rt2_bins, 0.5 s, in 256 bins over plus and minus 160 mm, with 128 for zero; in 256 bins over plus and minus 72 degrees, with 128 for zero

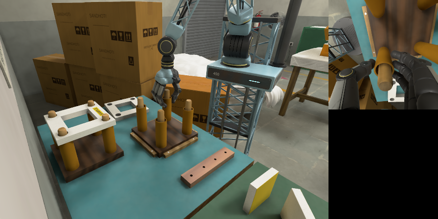R 456 -190 1024, 0 0 -100, 90 -43 0, 43, tips 0 -32 176, 30 29 177, 0 34 178, -30 28 178. Base. Camera 1185 343 1453, -70 -53 -47, -60 80 0

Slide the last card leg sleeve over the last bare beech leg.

0 129 127 133 128 128 130 180 128 124 129 128 128 128 128 134 129 128 128 128 128 128 128
